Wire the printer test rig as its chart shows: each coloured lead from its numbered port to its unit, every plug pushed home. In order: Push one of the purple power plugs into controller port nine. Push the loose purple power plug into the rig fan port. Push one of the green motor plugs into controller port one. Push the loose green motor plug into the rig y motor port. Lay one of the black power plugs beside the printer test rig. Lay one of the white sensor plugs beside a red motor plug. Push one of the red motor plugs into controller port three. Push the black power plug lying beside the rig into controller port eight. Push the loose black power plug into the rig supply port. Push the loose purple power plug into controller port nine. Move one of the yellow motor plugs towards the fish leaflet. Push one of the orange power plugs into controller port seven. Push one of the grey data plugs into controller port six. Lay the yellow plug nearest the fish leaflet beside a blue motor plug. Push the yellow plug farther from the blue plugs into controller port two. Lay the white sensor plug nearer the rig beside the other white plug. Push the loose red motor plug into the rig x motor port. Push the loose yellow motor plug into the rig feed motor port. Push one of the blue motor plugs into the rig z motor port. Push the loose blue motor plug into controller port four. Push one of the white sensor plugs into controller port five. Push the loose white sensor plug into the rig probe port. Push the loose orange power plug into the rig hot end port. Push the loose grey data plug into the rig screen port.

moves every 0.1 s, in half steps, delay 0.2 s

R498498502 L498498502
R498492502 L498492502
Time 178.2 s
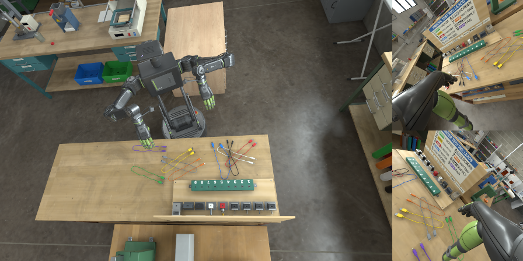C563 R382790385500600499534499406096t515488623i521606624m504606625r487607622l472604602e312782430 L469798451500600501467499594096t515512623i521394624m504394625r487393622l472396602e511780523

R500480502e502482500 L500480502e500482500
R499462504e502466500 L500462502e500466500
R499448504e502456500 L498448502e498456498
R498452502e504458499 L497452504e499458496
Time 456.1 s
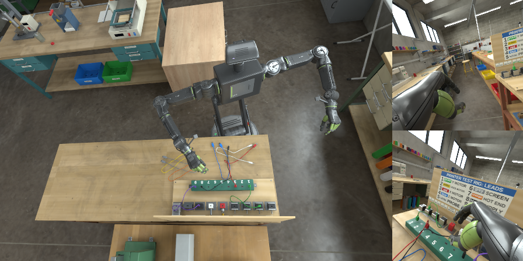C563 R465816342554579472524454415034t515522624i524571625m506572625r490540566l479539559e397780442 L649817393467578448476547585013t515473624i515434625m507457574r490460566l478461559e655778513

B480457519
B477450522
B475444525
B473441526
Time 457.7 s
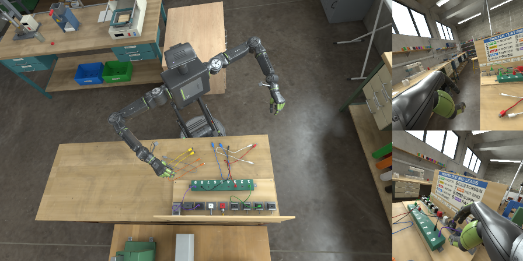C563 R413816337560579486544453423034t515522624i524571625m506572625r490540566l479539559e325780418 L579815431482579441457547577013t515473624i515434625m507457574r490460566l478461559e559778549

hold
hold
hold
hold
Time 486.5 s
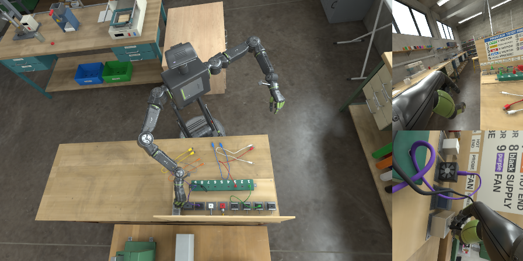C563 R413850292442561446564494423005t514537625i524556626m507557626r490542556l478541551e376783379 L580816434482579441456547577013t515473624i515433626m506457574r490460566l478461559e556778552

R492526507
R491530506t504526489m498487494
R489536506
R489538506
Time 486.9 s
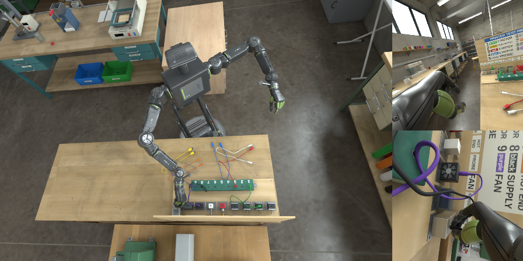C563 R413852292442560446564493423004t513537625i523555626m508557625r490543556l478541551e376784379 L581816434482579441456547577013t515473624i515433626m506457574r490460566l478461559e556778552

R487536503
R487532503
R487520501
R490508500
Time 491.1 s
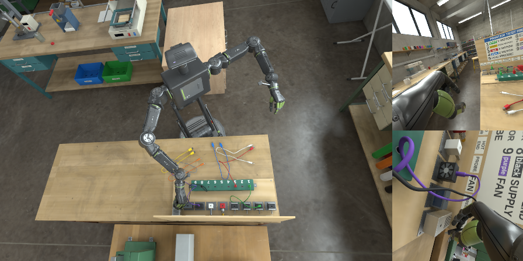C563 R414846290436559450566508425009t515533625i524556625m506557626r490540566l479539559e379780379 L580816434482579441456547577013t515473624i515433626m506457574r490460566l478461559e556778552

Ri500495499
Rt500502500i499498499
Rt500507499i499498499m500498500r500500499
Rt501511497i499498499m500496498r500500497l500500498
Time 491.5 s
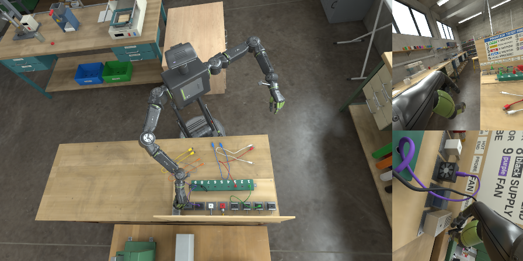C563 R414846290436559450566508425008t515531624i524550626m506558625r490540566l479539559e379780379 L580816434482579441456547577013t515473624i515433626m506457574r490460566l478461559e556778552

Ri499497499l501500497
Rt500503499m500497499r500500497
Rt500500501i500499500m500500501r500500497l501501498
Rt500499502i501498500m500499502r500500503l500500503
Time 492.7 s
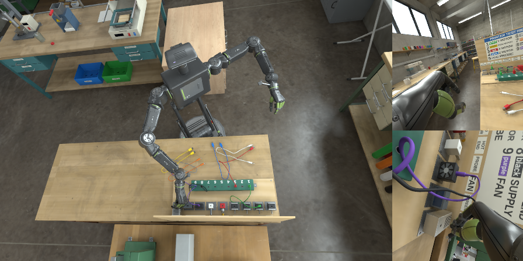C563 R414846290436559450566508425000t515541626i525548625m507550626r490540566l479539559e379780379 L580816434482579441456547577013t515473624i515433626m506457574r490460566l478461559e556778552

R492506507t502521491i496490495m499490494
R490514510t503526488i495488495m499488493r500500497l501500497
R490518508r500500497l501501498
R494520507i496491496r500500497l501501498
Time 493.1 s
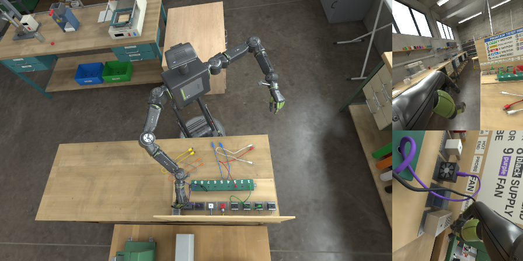C563 R414847290436559450566508425000t514542625i524545624m507549625r490540563l479539557e378780379 L580816434482579441456547577013t515473624i515433626m506457574r490460566l478461559e556778552

R495520505r500500497l500500498
R497518504r500500497l500500498
R498510502i495492496l500500498
R500500502r499501498l500501498
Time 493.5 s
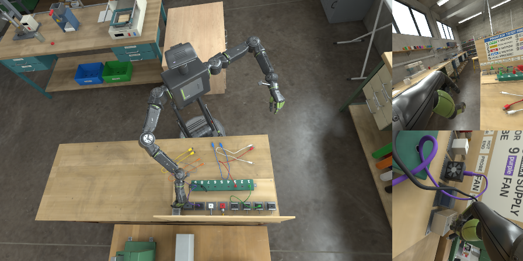C563 R413851291436559450566508425000t514547623i525544624m504548625r491540560l479540554e379783379 L580816434482579441456547577013t515473624i515433626m506457574r490460566l478461559e556778552

R500486500t504521490
R501472496r500501499l500501499
R501472496i496491496r500501499l500501499
R503480496r500501499
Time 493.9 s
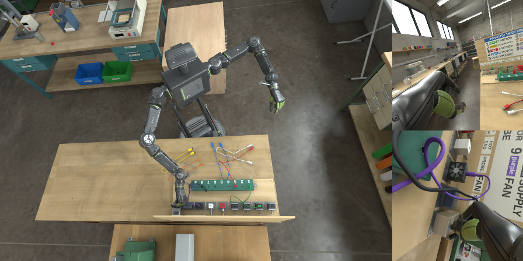C563 R413851291436559450566508425000t514547623i523545624m504548625r490540558l479541552e379783379 L580816434482579441456547577013t515473624i515433626m506457574r490460566l478461559e556778552

Rr500501499
Rr500502499
R498498502
Ri498490495
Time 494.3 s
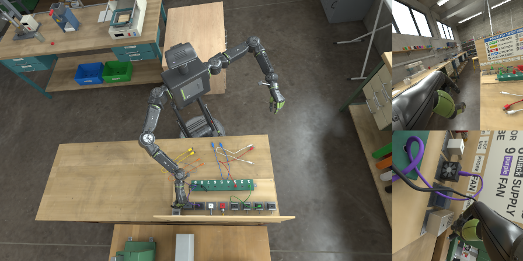C563 R414847290436559450566508425000t513547623i522545624m504548625r490542556l478542551e379781379 L580816434482579441456547577013t515473624i515433626m506457574r490460566l478461559e556778552

hold
hold
Rt507520491
hold
hold
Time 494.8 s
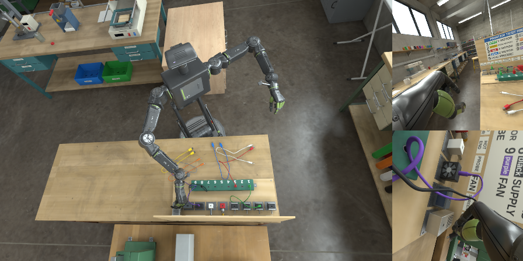C563 R414847290436559450566508425000t510547623i518546624m503551626r490543556l478542551e379781379 L580816434482579441456547577013t515473624i515433626m506457574r490460566l478461559e556778552

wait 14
Rt507518492i502491496m502488493
Rt506504498i503498499m503498497r499500503l500500502
Rt504487501i503513501m502510499r500498508l501498507
Rt501479502i502521502m502516500r500498506l500498505
Ri501518502r500499503
Ri500512501m501509501r500500502l500500502
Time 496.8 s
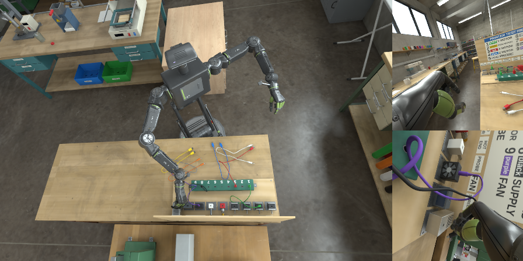C563 R414847290436559450566508425000t513548622i523547624m505553625r490542559l478541554e379781379 L580816434482579441456547577013t515473624i515433626m506457574r490460566l478461559e556778552

Ri499504500m501503500
Rr500500502
Rr500500502l500500501
hold
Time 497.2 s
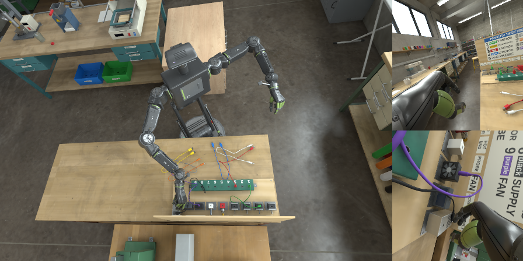C563 R414847290436559450566508425024t514528624i523566626m506567626r490541564l478540558e379781379 L580816434482579441456547577013t515473624i515433626m506457574r490460566l478461559e556778552

Rr500499501
Rl501500501
R498496502503504496500
R498494500513510488500
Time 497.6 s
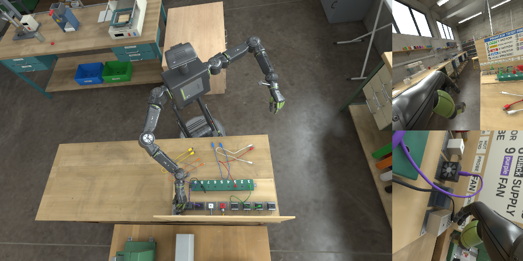C563 R414847290436559450566508425024t515527625i523567626m507567625r490541566l478540559e379781379 L580816434482579441456547577013t515473624i515433626m506457574r490460566l478461559e556778552

R499492496521512480500
R499490496521512476500
R498490498521514476500
R498492498523514478500
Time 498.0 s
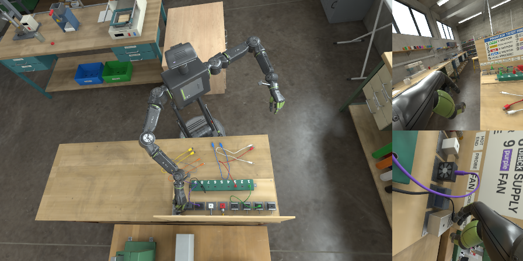C563 R414847290440570461561509422024t515527625i523567626m507567625r490540566l479540560e379780379 L580816434482579441456547577013t515473624i515433626m506457574r490460566l478461559e556778552

R499492496523514478500
R497492495523514478500
R498492498523514476500
R498494498521514476500
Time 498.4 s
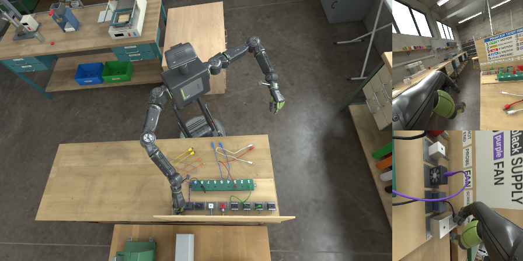C563 R414846290449583478556513418024t515527625i523567626m507567625r490540566l479540560e381780378 L580816434482579441456547577013t515473624i515433626m506457574r490460566l478461559e556778552

R496494497521514478500
R496494497523514478500
R496494499518510481500
hold
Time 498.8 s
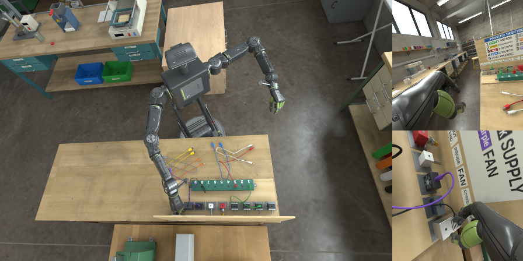C563 R415846290464593500549519415024t515527625i523567626m507567625r490540566l479540560e391784378 L580816434482579441456547577013t515473624i515433626m506457574r490460566l478461559e556778552

R497498504502502498500
hold
hold
hold
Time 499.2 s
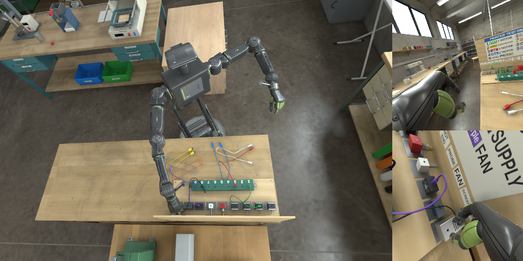C563 R415846290471595508547521415024t515527625i523567626m507567625r490540566l479540560e396785378 L580816434482579441456547577013t515473624i515433626m506457574r490460566l478461559e556778552

R497498504496502497500t500490500i500510500m500510500
R497500505495506495500t500478500i500522500m500522500
R494500507493508492500t501469500i500530500m500530500
R496500509492510488500
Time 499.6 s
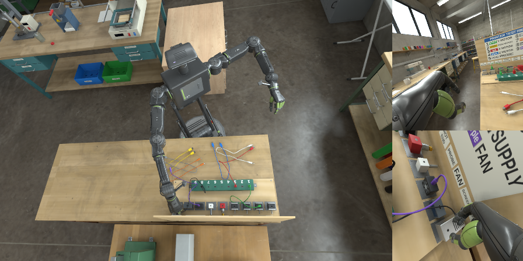C563 R415846290472596506547520414035t514522625i523572626m507572625r490540566l479540560e391784378 L580816434482579441456547577013t515473624i515433626m506457574r490460566l478461559e556778552

R496500507492510488500i500511499e458486504
R499502506492510488500e469490504
R499504504492510488500
R498504502492512490500
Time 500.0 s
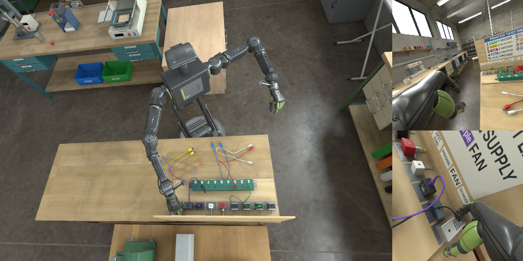C563 R415847291479598503542512410089t515495625i524599626m507599625r490540566l479540560e382782378 L580816434482579441456547577013t515473624i515433626m506457574r490460566l478461559e556778552

R496502499492512490500
R498502500490510488500
R496502499490510490500
R496502499490510490500
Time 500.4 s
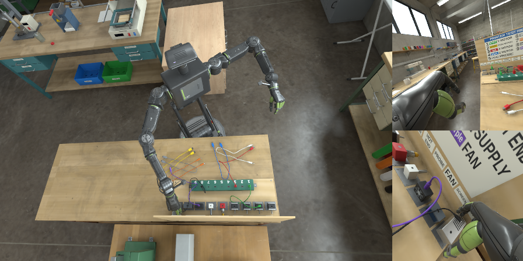C563 R415848290486599499535504406090t515494625i524599625m507599625r490540566l479540560e378782379 L580816434482579441456547577013t515473624i515433626m506457574r490460566l478461559e556778552

R496500499490510490500
R498502500490510490500
R498502500490510490500
R498502500490510490500
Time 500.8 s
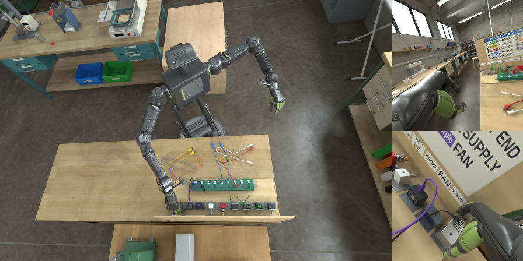C563 R415848289494599491527493404090t515494625i524599625m507599625r490540566l479540560e372783380 L580816434482579441456547577013t515473624i515433626m506457574r490460566l478461559e556778552

R498502498489508492500
R496504499489508492500
R498504500491508492500
R500502500493506494500
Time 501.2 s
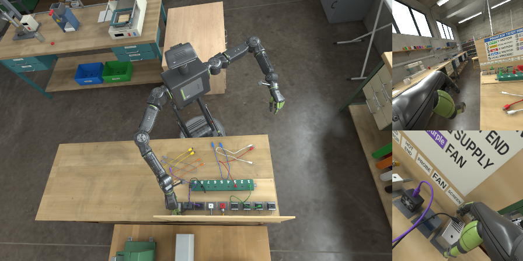C563 R415849288500599484520484403090t515494625i524599625m507599625r490540566l479540560e369783381 L580816434482579441456547577013t515473624i515433626m506457574r490460566l478461559e556778552

hold
hold
hold
R492508498498500498500
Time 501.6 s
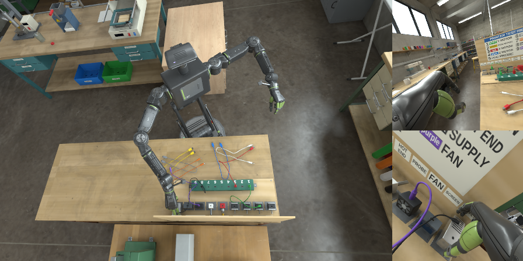C563 R416850288503598480516480403090t515494625i524599625m507599625r490540566l479540560e369784381 L580816434482579441456547577013t515473624i515433626m506457574r490460566l478461559e556778552

R490518498
R492520498
R498516500
R500512502
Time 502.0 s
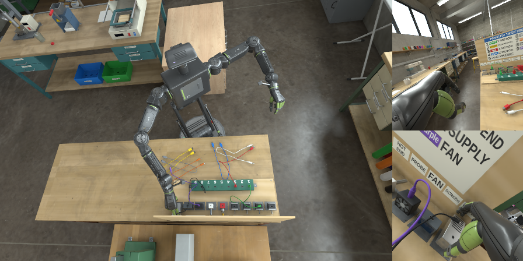C563 R414853287504598479515479403090t515494625i524599625m507599625r490540566l479540560e369786382 L580816434482579441456547577013t515473624i515433626m506457574r490460566l478461559e556778552

R499508504
R500502510e498494502
R499496516
R498494520502502500500
